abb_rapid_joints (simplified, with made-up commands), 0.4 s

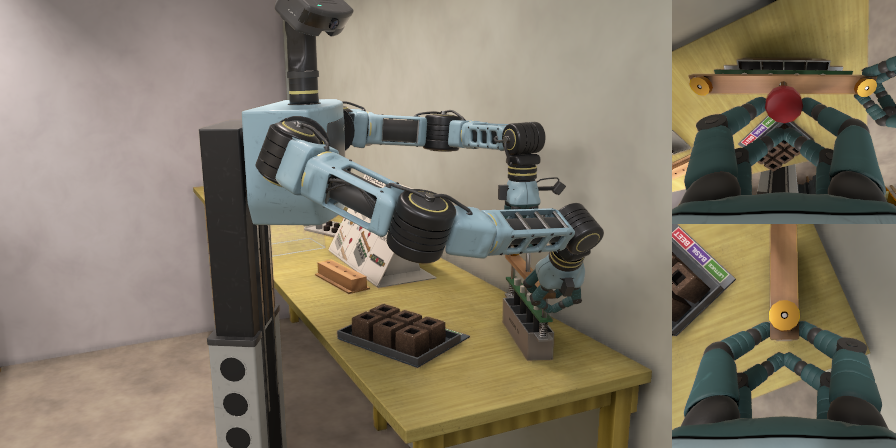R joints 66 29 -75 67 -77 70 -162, 547 -70 149, -9 56 -82, 99 17 1, 21, tips 18 -18 130, 19 19 130, -19 5 125, -19 -5 125. L joints 83 25 -84 87 -96 93 -19, 503 72 234, 0 0 -100, 17 -99 0, 31, tips 19 24 130, 19 -24 131, -19 -6 127, -19 6 127. Torso joints 832. Base. Camera 349 -1328 622, -17 96 -24, 99 17 -4
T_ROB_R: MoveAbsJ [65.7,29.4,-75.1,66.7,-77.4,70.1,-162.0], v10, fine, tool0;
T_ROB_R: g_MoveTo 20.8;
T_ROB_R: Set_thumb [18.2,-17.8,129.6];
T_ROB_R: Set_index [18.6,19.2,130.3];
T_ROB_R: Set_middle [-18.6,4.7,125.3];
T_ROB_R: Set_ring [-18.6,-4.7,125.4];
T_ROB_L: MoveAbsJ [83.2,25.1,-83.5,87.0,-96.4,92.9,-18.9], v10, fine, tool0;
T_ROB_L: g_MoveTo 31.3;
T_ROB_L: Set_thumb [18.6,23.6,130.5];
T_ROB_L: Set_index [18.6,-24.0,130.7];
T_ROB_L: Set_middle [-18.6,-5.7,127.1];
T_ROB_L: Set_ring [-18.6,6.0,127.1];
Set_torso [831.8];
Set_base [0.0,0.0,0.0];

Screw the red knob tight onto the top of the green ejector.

T_ROB_R: MoveAbsJ [65.8,29.4,-75.0,66.5,-77.3,70.2,-162.1], v10, fine, tool0;
T_ROB_R: g_MoveTo 6.4;
T_ROB_R: Set_thumb [18.4,12.7,112.2];
T_ROB_R: Set_index [18.6,-25.8,98.3];
T_ROB_R: Set_middle [-18.6,-24.0,102.1];
T_ROB_R: Set_ring [-18.6,23.9,102.2];
T_ROB_L: MoveAbsJ [84.2,27.5,-84.9,87.0,-95.3,92.0,-79.9], v50, fine, tool0;
T_ROB_L: g_MoveTo 17.2;
T_ROB_L: Set_thumb [18.7,19.3,129.5];
T_ROB_L: Set_index [18.6,-17.2,129.2];
T_ROB_L: Set_middle [-18.6,-8.8,128.5];
T_ROB_L: Set_ring [-18.6,9.0,128.6];
